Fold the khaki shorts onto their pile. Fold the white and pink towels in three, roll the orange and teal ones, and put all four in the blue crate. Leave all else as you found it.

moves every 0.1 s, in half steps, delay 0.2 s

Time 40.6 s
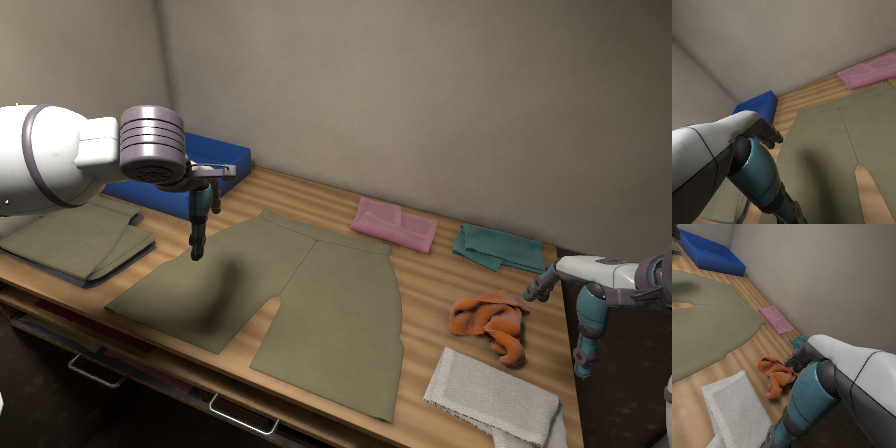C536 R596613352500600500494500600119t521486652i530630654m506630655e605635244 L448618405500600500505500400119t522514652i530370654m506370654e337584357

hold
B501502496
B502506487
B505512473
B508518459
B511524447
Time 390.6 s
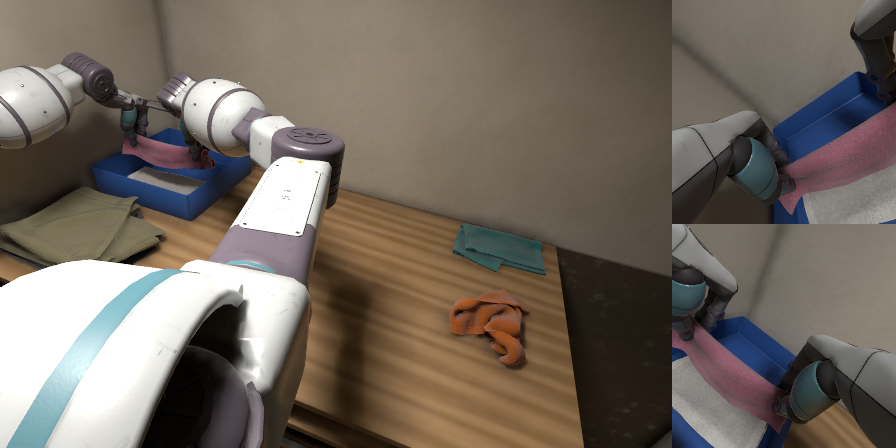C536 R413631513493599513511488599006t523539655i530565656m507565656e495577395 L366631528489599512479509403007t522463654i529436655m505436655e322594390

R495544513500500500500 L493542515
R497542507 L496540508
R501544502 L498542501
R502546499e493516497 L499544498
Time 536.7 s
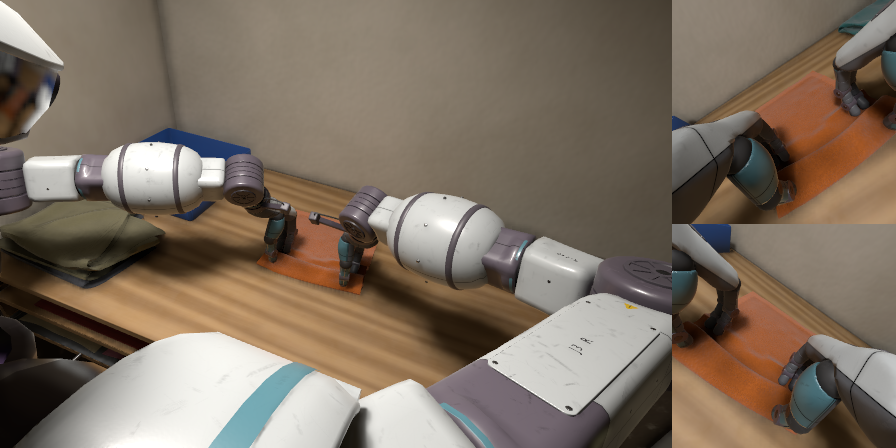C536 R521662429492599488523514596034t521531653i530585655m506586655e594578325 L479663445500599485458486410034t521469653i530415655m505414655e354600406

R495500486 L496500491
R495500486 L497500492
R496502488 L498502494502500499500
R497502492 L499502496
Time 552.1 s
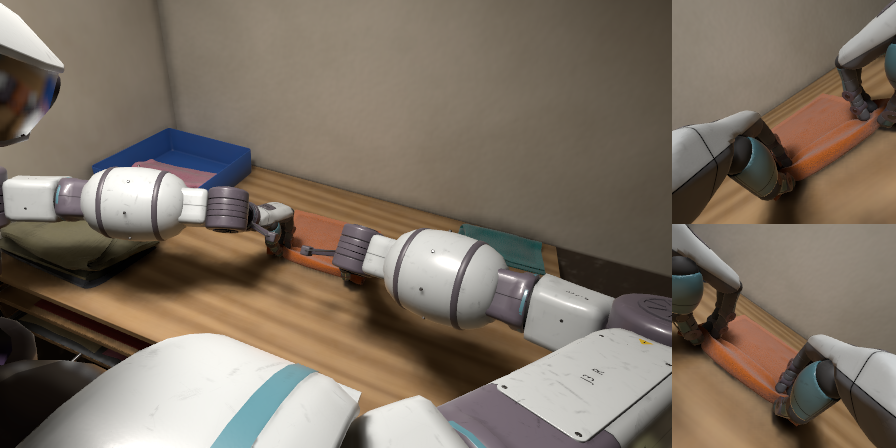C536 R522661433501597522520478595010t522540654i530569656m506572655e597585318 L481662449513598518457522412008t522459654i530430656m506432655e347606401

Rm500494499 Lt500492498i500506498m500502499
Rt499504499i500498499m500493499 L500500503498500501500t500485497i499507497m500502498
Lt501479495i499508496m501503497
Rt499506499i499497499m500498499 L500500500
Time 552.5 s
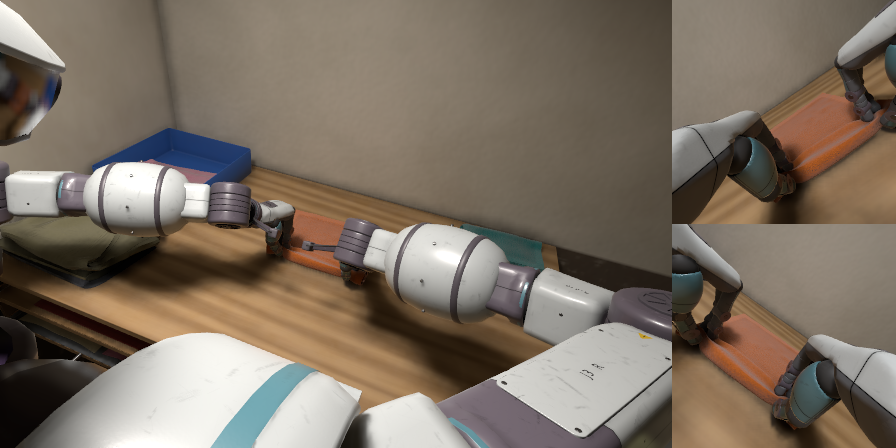C536 R522661434501598520521481596008t522537654i530564655m506568655e597584319 L481661450512598516457520412006t522463654i530436655m505436655e348604402

Rt499511498i499494498m501497498 Lt501480495i500508497m501505498
Rt500516496i499491497m501495497
Rt500516496i499490497m501494497 Lm500506498
Rt499514496 Lt501480494i499509496
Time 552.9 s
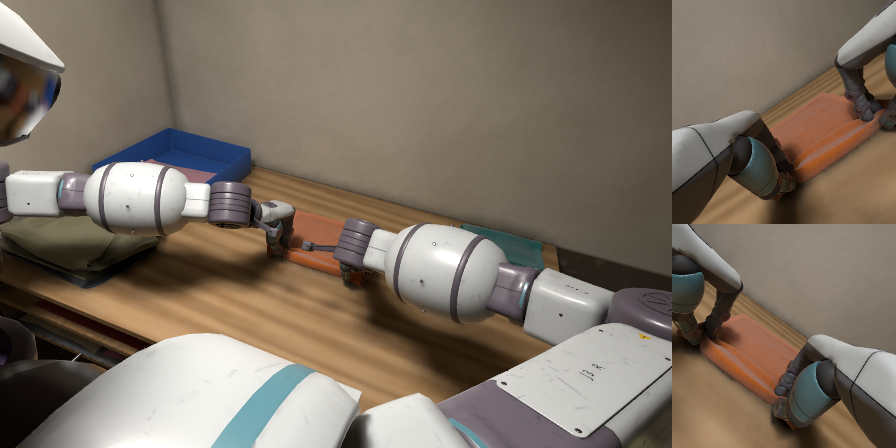C536 R522661433501598519521481596007t523538654i530564655m505567656e597584319 L481662450511598515457519412004t522461655i529437655m506435655e348604402

Ri500490496m500494497
Rt500514496i500490496 Lt501479494
hold
R501500502498500501500t499514496 L500500503498500501500
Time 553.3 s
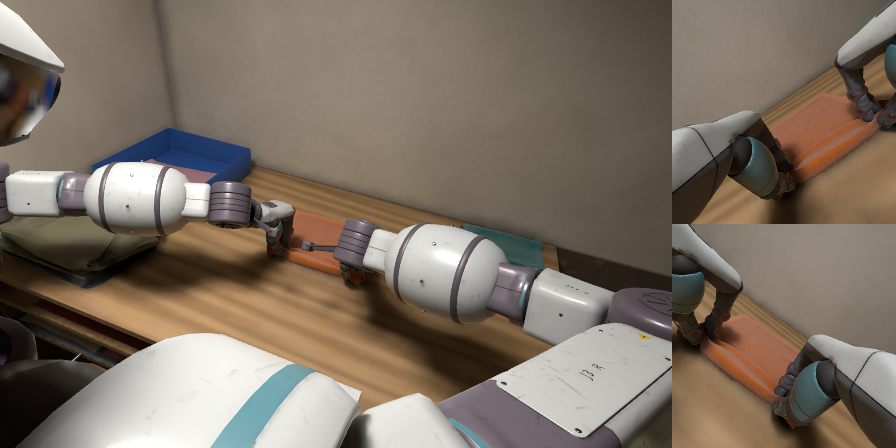C536 R522661433501598520521481596003t523541654i529563655m506565655e597584319 L481662450511598515457519412004t522460655i529437655m506435655e348604402

R501496504496500501500 L501496504497500502500
R502492506491500501500 L502490506492500503500
R503488508487500502500 L503486508489500505500
R504484512483500504500 L503482510486500508500
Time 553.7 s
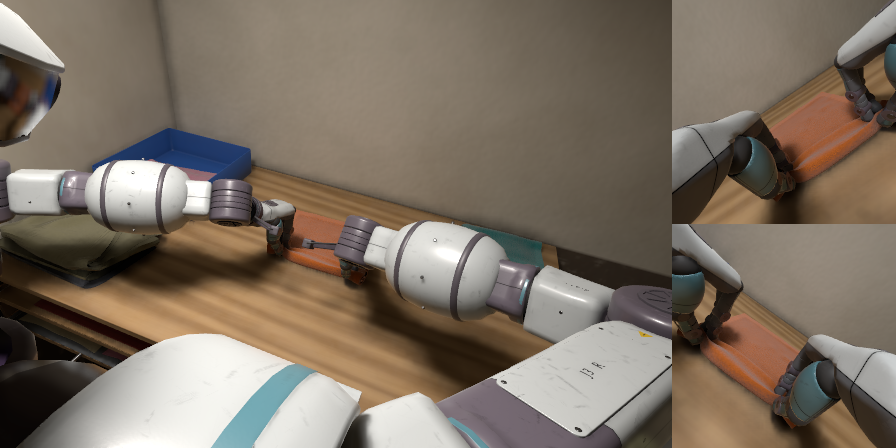C536 R522660434500598518521483596003t523541654i530563655m505565655e597583319 L481661450510599514457517412004t521460655i529437655m506435655e348604403

R505482514482500506500e490464524 L504484512483500510500
R506484515481500504500 L505484514481500508500
R506486515481500504500 L506486515481500508500m500506497
R507488517480502507500 L506488518480498507500
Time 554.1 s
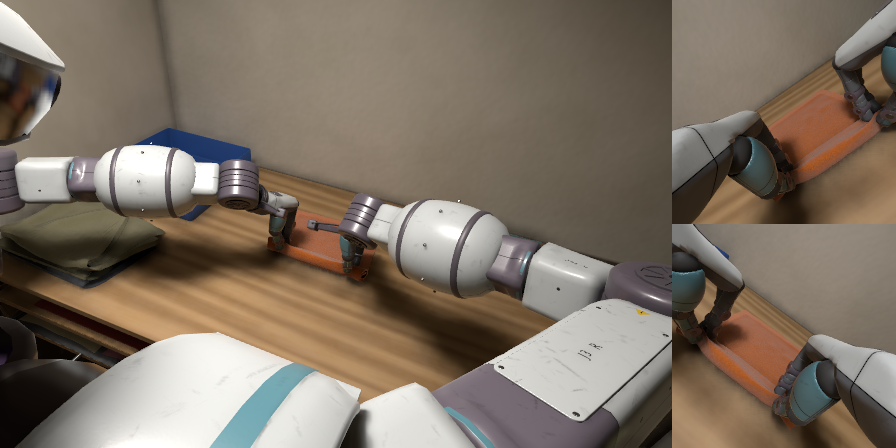C536 R523658435498600507521493598003t523541654i530563655m505565655e595578323 L482658451506600504456507410004t521461655i529437655m506436655e352600405

R508486519481502508500 L506486518482498506500
R508488521483504507500 L507488520482498506500
R508490521482504506500 L507490520482496506500
R508494521482504506500 L505494521482496506500i500508497e532484514
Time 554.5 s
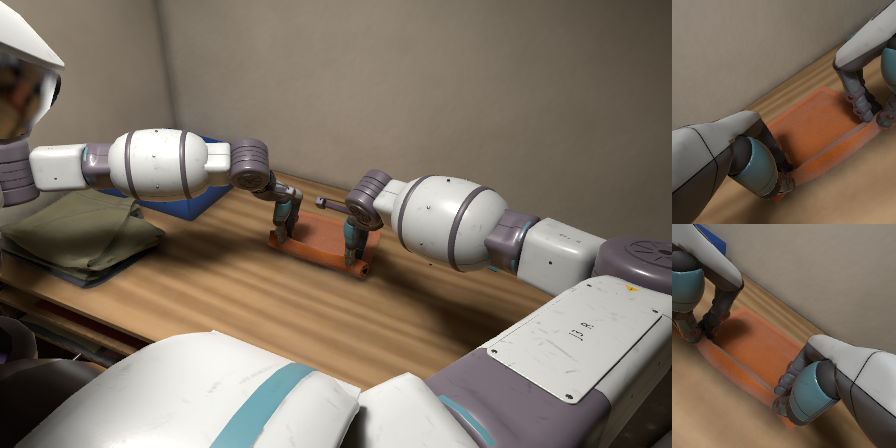C536 R524655439493599492522510597002t523541654i530563655m505565655e593573328 L483655455501599489457491410004t521461655i529438654m505436655e357597408

R508498521483504507500 L507500520482496506500
R509502520483504507500 L506502523482496506500
R508504521481502508500e478498531 L508504521480496507500
R509506523481504508500e476498532 L508504521482496506500
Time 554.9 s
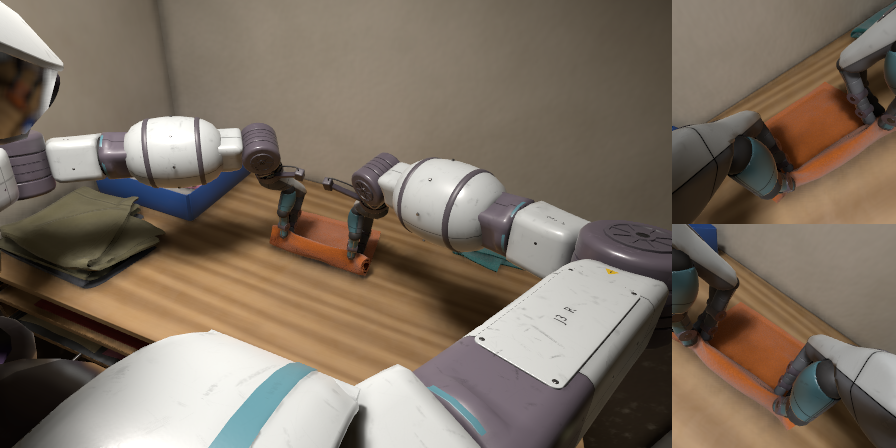C536 R525654443488597479524523594002t523541654i530562655m505565655e589572333 L484654458497597476460477411003t521462655i529438654m505437654e363594411

R509508523483504507500 L508508521482496506500
R508508521483504507500 L505510521482496506500
R507510520485504506500 L507508520482496506500
R508514519485504506500 L507512520483496504500
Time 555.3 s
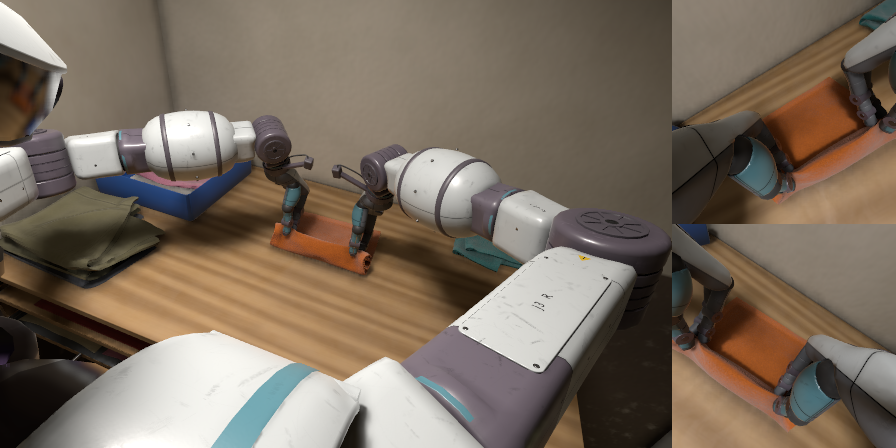C536 R527655447481593467525537590002t523541654i530562655m505565655e584572339 L485656462494592462464463414003t521462655i529439654m505437654e371594413

R507516517485504506500 L507516517483496504500
R509516516485504506500 L503520515485496506500
R505518514487502506500 L504518512486498505500
R503514508491502504500 L501512509492498503500
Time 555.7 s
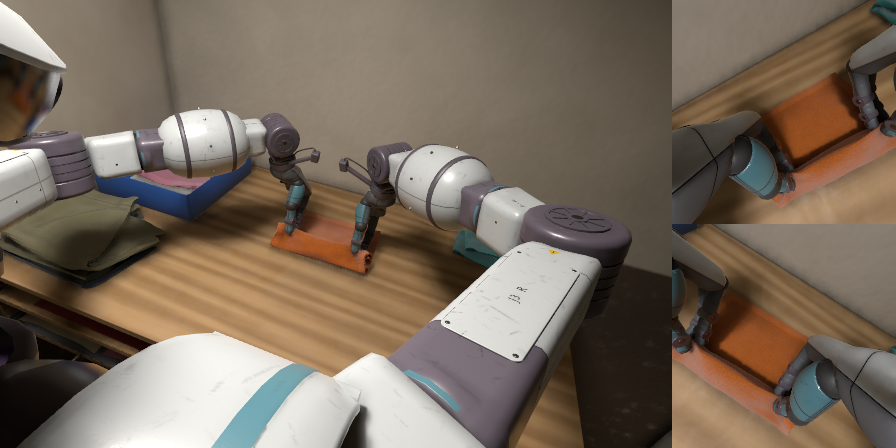C536 R528658450476587457525549584002t523541654i530562655m505565655e578575345 L487658466493587450468451419003t521462655i529439654m505437654e380595414

R502508503 L501508504496498501500
R501502502 L500502503498500501500
R500502500500500500500
hold
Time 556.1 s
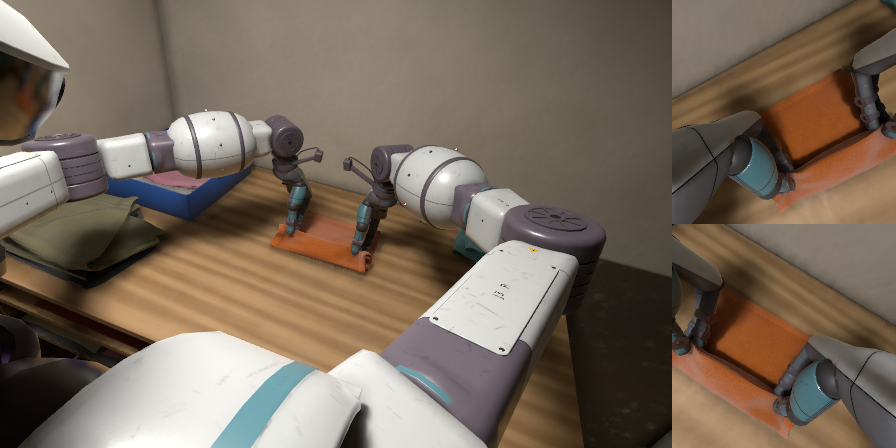C536 R529660452473584452525554580002t523541654i530562655m505565655e574578349 L487660467492583445470446422003t521462655i529439654m505437654e385596415

R500500500
L499500498
R497496492502500499500t500509497i500498499m501501499 L496498491502500499500t501484496i500498501m501498500
R495494486503500498500t499500499i500513502m500510500 L496496483506502498500t501495497i500488501m500488500e477494499
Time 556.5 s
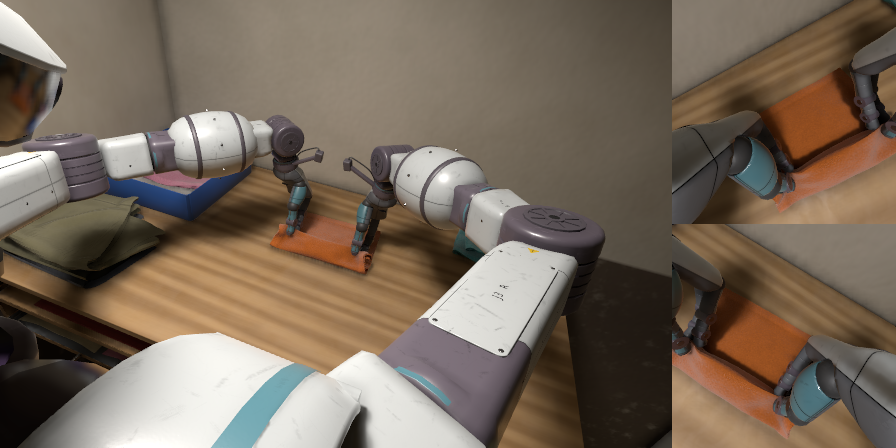C536 R529660451473583452525554580002t523541654i530562655m505565655e574578349 L487660467491583445470446422003t521462655i529439654m505437654e385596415

R496496491505498497500t499494499i500518501m500514499 L496498488506502498500t500503498i500481501m500486500
R500498500506498498500t499491501i499519500m500516500 L499498498506502498500t500508499i500483499m500484500
R502504506511498495500t499492501i500513499 L502504503510502497500t500509499i500485498m500488500
R503504508517496493500i500505499m500505500e517488486 L503502505517504496500t500504500i500494499m500494500
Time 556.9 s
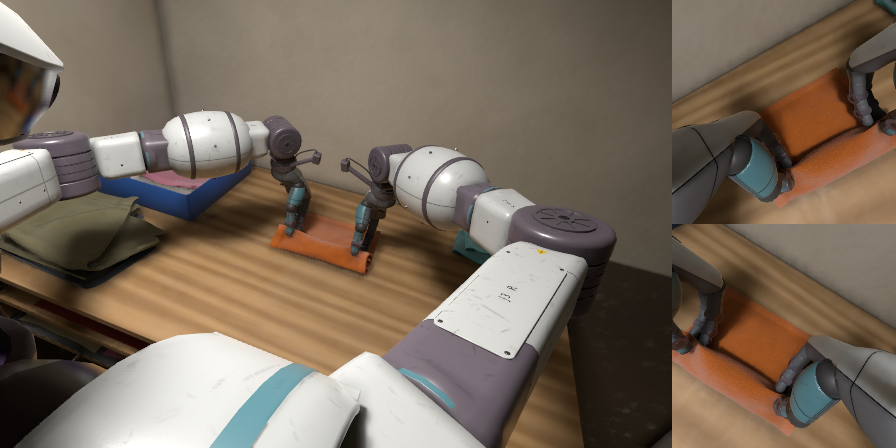C536 R528659450475585454525551582016t522539653i530575656m505575654e576577347 L486660465492585449469449420014t521461653i529426655m505426654e382595415

R501500504522494489500t500499500 L503498505523504494500i500499500
R501496502525494490500m500499500 L501498504526506492500
R500498500523494491500 L501500502524506493500
R501500504521496492500 L501500502521504495500
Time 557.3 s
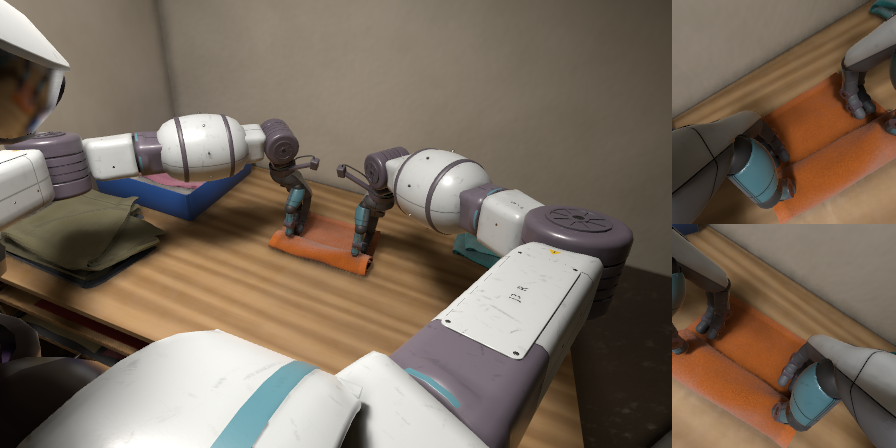C536 R529660452481592465525539589029t521533654i530583655m506583654e579575345 L487660467493592461465461415029t521467653i529417654m506417654e378595414

R502502506517498493500 L503502505518504494500
R502504506515498494500 L503504508515504494500
R502502506514496495500 L502502506514502495500
R500502503511496495500 L501500504512502496500
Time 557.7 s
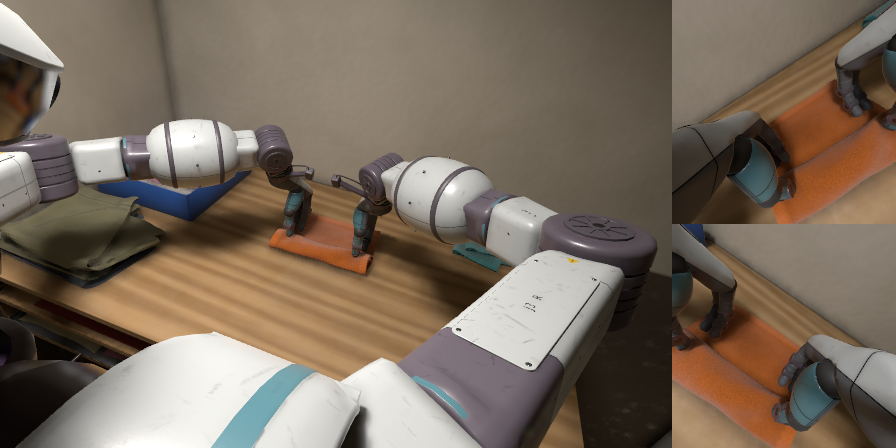C536 R529660453487597478524524594029t521533653i530583655m506582655e583574341 L488661468496597475460476411029t521467653i529418655m506417654e373596413

R501500502509498496500 L501500502509502496500t500499500
R500502500508500497500 L500502500508502497500
R501502502
hold
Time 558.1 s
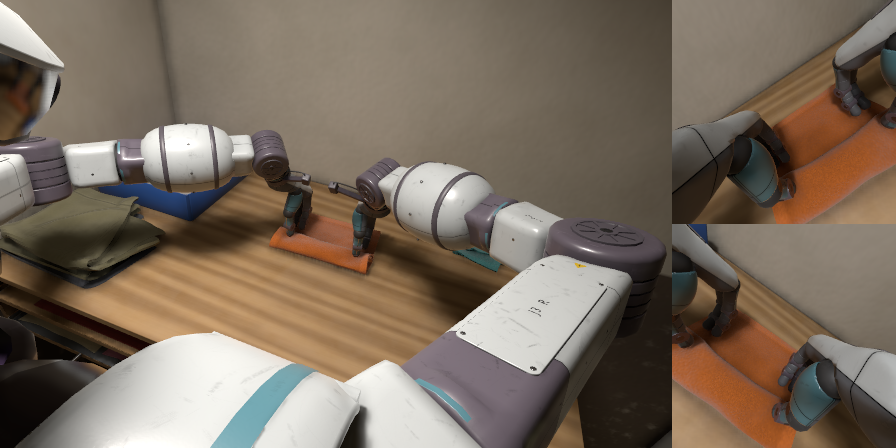C536 R530660454491599486523516596029t521533654i530583655m506582655e584575339 L488661469499598483458484410029t521467653i529418655m506417654e370597412

hold
hold
Rt500499500i500501500m500502500 L500496500504500499500t500502500i500498500m500498500
L499488498510500497500e487490499
L498478497515502494500t500503500
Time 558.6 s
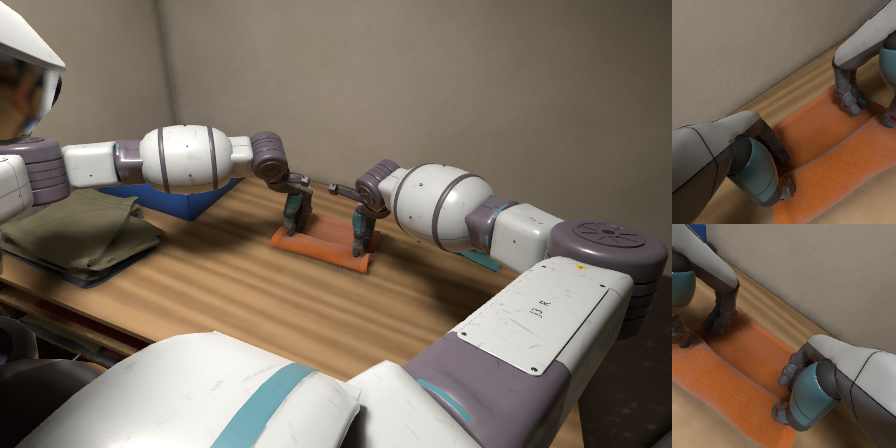C536 R530660454491599487523515596029t521533654i530583655m506582655e585575338 L488661469499599484458485410028t521466653i529418655m506417654e369597412

Ri500501500 L498470497521504492500
L499478491523504491500
L495486486521502492500t500499500
R500494500503498498500 L492492474519500492500t500499500
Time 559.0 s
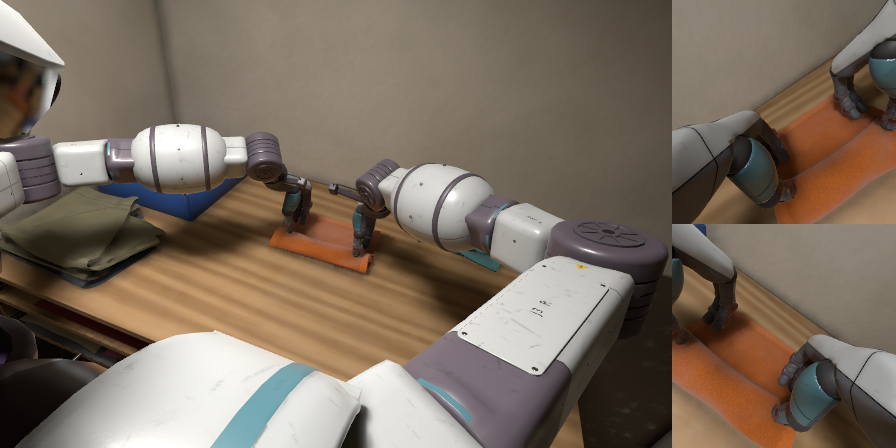C536 R530660455491599487523515596031t521532654i530584655m506584655e584575338 L488657469502600492457494410032t521468653i530416655m505416654e365596411

R499488498509498496500 L486496463517500490500
R499480496515498494500e516488484 L483500458516500491500
R500474493521496492500e520488476 L483502458516500491500e463514482
R497476490523496491500e522496472 L486506459517500493500
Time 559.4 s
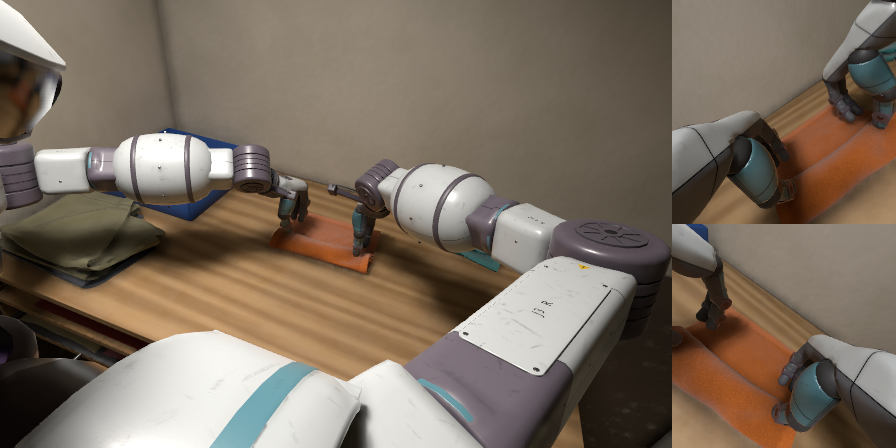C536 R529659455493599490523512597032t521532654i530584655m506584655e585575337 L487654465509599509456512411032t521468653i530416655m505415654e357599408

R494484485523498494500e521504471 L488510462515500494500
R492494474519500496500 L491520470509500496500
R489496464519500496500 L494522485505500497500
R487500458518500497500 L498528494
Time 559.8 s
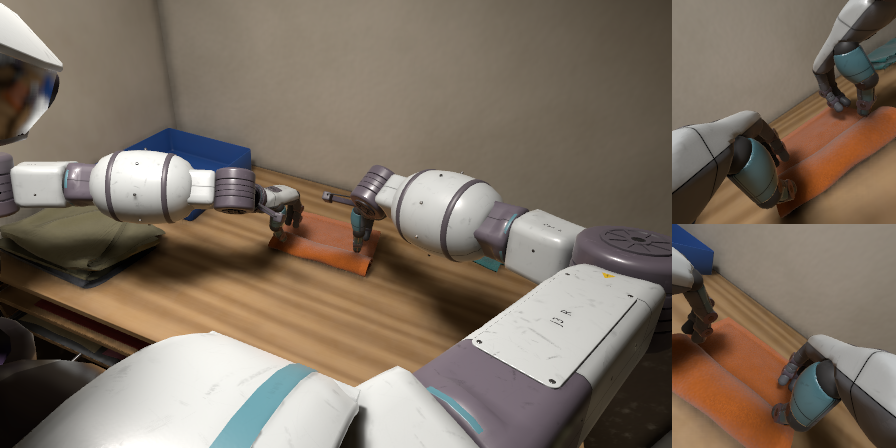C536 R529655453498600505521495598032t521532654i530584655m506584655e590573332 L483655457514597521457525413032t521468653i530416655m505415654e349602404

R486504459517500496500 L499534496
R487508460517500496500e517524468 L502528499
R487514460515500497500e515526470 L498520501
R489518471510500497500e508524477 L498510501
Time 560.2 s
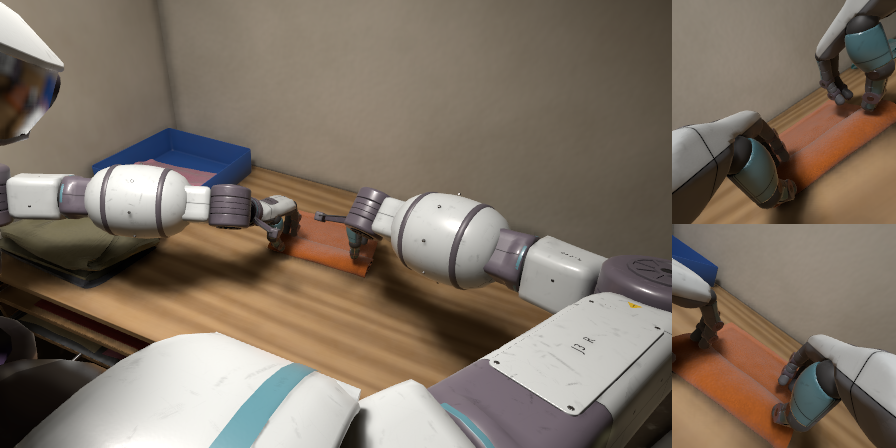C536 R527654446501598519521481596032t521532654i530584655m506584655e595578324 L483661454515596523458528414032t521468653i530416655m505415654e348606401

R493520483506500498500e502520486
R497528492e499518496
R499538496500500500500e497520500
R500528500
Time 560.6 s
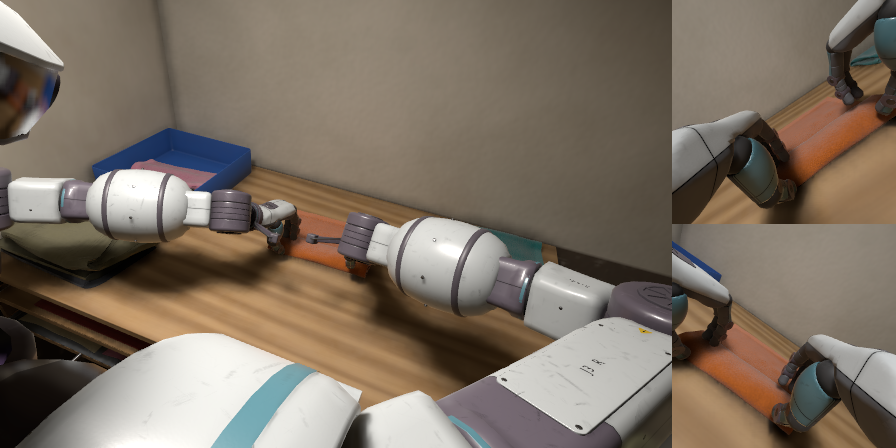C536 R525656440502596527520473594032t521532654i530584655m506584655e597582319 L483663455515596523458528414032t521468653i530416655m506415654e348607401

R500514503
hold
Lm500501501
Rt500499500
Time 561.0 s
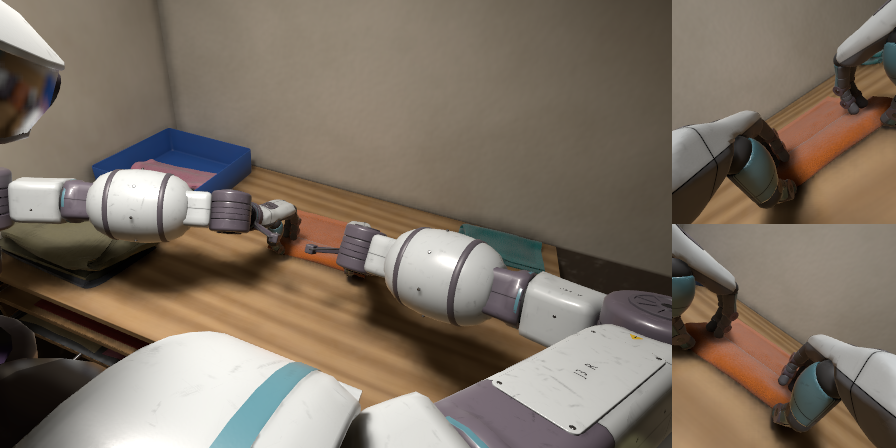C536 R524662440503596528520472594032t521532654i530584655m506584655e596586319 L483663455515596523458528414032t521468653i530415655m506415654e348607401

Lm501501501
hold
R500502500 L500502500
R500504497 L500504497m500500499
hold
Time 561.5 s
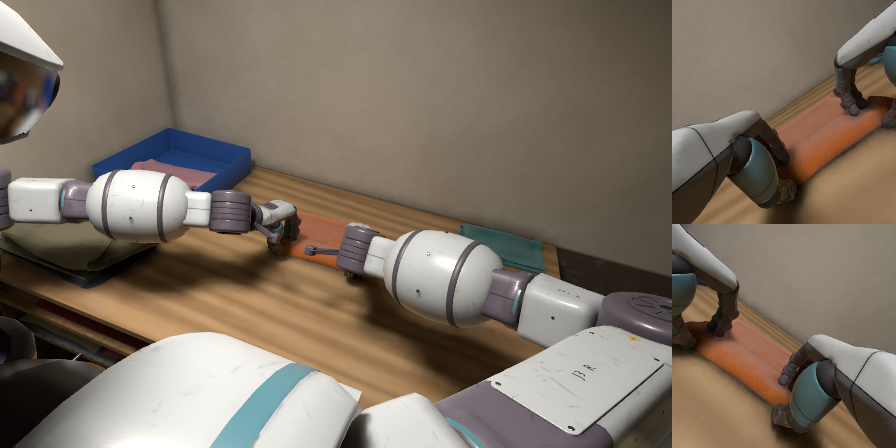C536 R524662439503596528520472594032t521532653i530584655m506584655e596586319 L483663455515596523458528414031t521468653i530415655m506416655e348607401

R500504500
hold
Lt500501500
Rt500501500i500498500m500498500 Lt500499500i500502500m500501500
R501502502t500504500i500495500m500495500 L501502504t500496500i500505500m500505500
R502502503 L502500506
R502502506t500504500i500495500m500495500 L502500506t500496500i500506500m500505500
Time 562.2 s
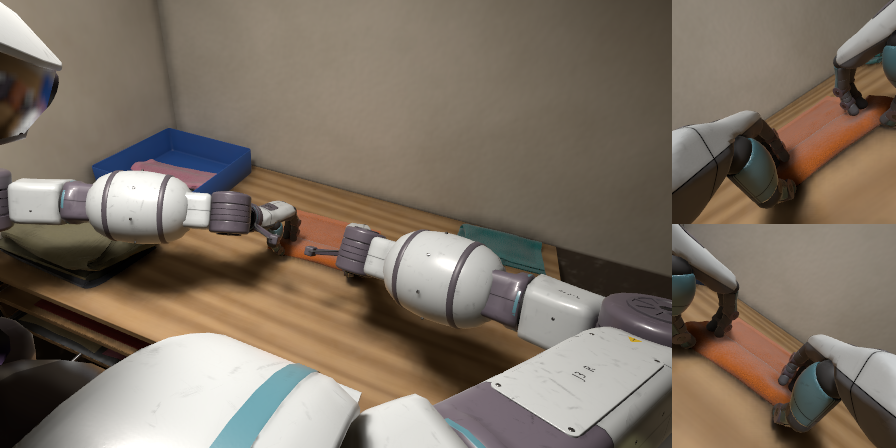C536 R524663439502596528520472594031t521533653i530584655m506584655e596586319 L483663454515596523458528414030t521467653i530416655m506416654e348607401

R502500506t500504500i500495500m500494500 L502498506t500496500i500506500m500505500
R502498506t500504500i500495500 L502498506t500496500i500506500m500505500
R502498506t500504500i500494500m500494500 L502498506t500496500i500506500m500505500
R503500508498500501500t500505500i500494500m500494500 L502500506498500501500t500495500i500507500m500505500
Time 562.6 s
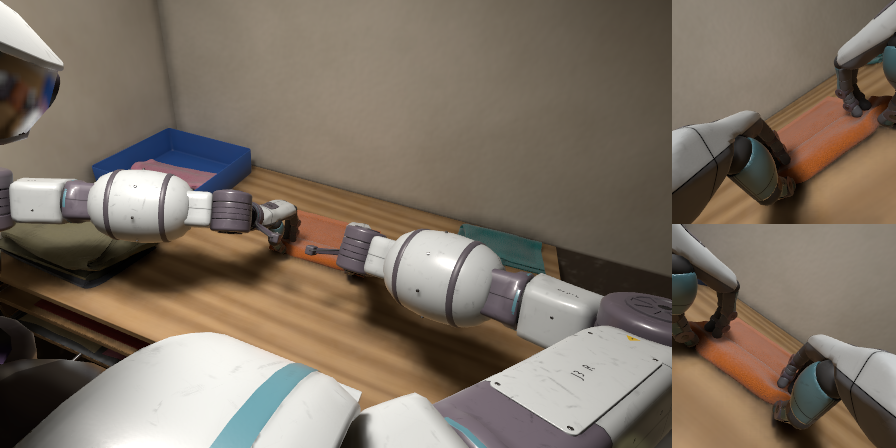C536 R525662440503596528520472594020t522537653i530578655m506578655e596586320 L483663455515596523458528414020t521463653i530422655m506422655e348607401

R503498508t500505500i500494500m500494500 L503498508t500495500i500507500m500506500
R503498508496500501500t500506499i500493499m500493499 L503498508497500502500t500494499i500508499m500506499
R502500506496500501500t499507499i500493499m500493499 L503498508t499494499i500508499m500506499
R502498506496500501500t499503499i500493499m500492499 L502498506496500501500t499494499i500508499m500506499
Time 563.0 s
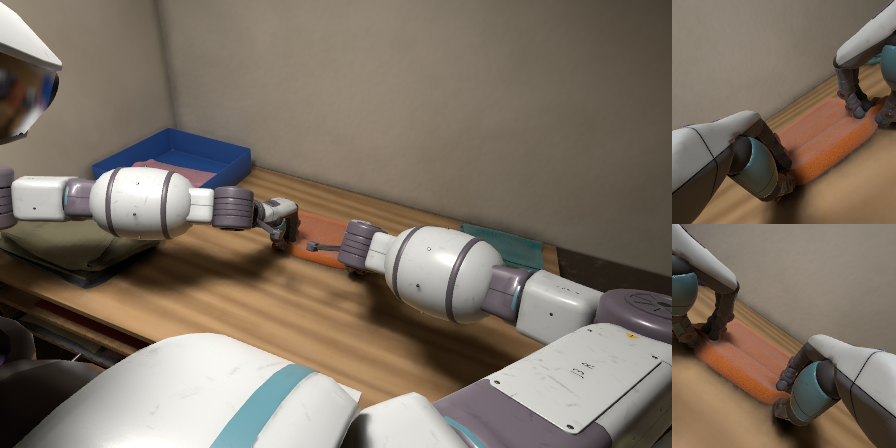C536 R525662442502596527520473594013t522539654i530572655m505573656e595586320 L484662457515596522457527414011t522459654i530429656m506427655e349607402

R503498505496500501500i500493500m500493499 L501498504496500501500t499495500i500507499m500505500
R502498503496500501500i500493499m501498498 L501496504497500502500t499497500i500507499m500505500
R502500503496500501500i500492499 L501498504497500502500t500499499i500503499m500505500
R501500502t500509498i499495498m501496498 Lm500506499
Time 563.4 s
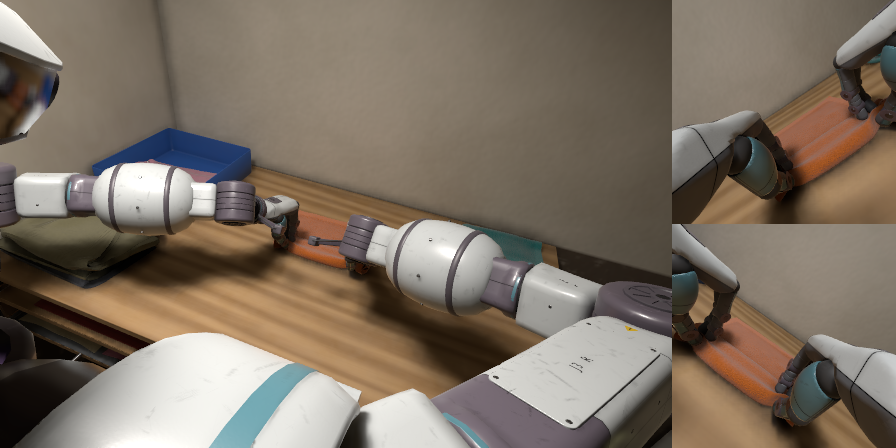C536 R525661442502597524520476595009t522539654i530567656m505568656e595584322 L484662457514597520457524413004t522458654i530434656m506432655e350606403

Rt500514496i499493497m500493498 L501502502498500501500t500493499i500504499m500501499
Rt501517495i499492496m500492498 L500502500t500488498i500507498m500502498
Lt500484496i499510497m500502498
Lt501483495i499511496m500504498
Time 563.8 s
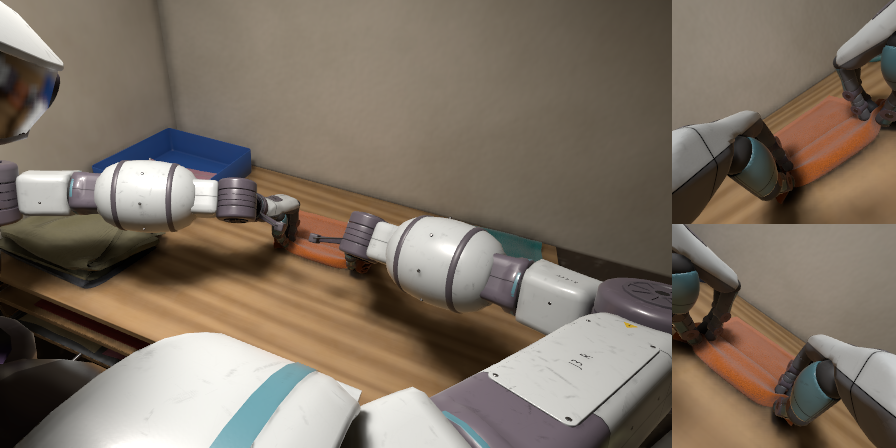C536 R525661443501597522520478595005t522540654i530565655m506567655e595583322 L484662458513597518457522412003t522458654i530435655m506435655e351605403

Lt500483495i499511496m500505498
hold
R501500502498500501500 L500500500498500501500
R501498502496500501500 L501500502497500502500i499511496e503490505
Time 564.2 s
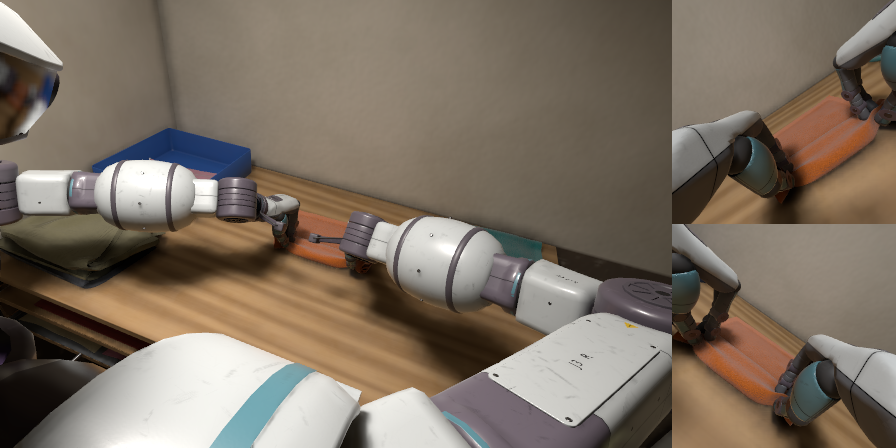C536 R525661443501597522520478595004t522541653i530565655m506566655e595583322 L484662458513598518457522412001t522458654i530437655m506436654e351605403

R502496506493500500500 L502496506495500503500e507484510
R503496508490500503500e494476516 L503494508489500505500
R505494511483500504500 L503492510486500508500
R505486514481500504500t500515496 L505488514483500507500
